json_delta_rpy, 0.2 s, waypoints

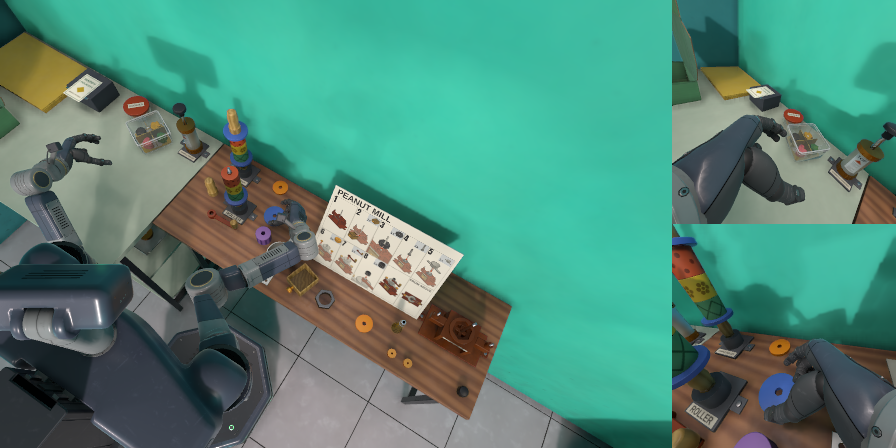R 593 12 41, -7 73 -68, 100 9 0, 48, tips 15 3 126, 15 90 127, 6 44 72, -10 41 65, -21 39 58. L 421 544 182, 69 -33 -64, -43 -90 -1, 81, tips 15 1 124, 24 -95 126, 6 -95 126, -10 -40 66, -21 -39 59. Base. Camera 115 -370 1245, 41 14 -90, 50 -86 9

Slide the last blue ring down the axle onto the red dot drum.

{"right": {"position": {"x": 0.0, "y": 0.0, "z": -2.0}, "rotation": {"roll": -0.1, "pitch": 0.0, "yaw": -0.3}, "grip": 0.55, "thumb": {"thumb_x": 0.0, "thumb_y": -6.0, "thumb_z": -1.0}, "index": {"index_x": 0.0, "index_y": 6.0, "index_z": -1.0}, "middle": {"middle_x": 0.8, "middle_y": -0.3, "middle_z": 1.8}, "ring": {"ring_x": -0.2, "ring_y": 0.3, "ring_z": 0.6}, "little": {"little_x": 0.6, "little_y": 0.0, "little_z": 0.8}}, "left": {"position": {"x": 0.0, "y": -0.2, "z": 0.2}, "rotation": {"roll": 0.0, "pitch": 0.0, "yaw": 0.2}, "thumb": {"thumb_x": 0.6, "thumb_y": -0.3, "thumb_z": 0.0}, "index": {"index_x": 0.0, "index_y": -0.3, "index_z": -0.2}, "middle": {"middle_x": 0.0, "middle_y": -0.2, "middle_z": 0.0}, "ring": {"ring_x": -0.2, "ring_y": 0.3, "ring_z": -0.1}, "little": {"little_x": 0.3, "little_y": 0.0, "little_z": 0.0}}, "base": {"forward": 0.0, "left": -0.2, "turn_left": 0.0}}
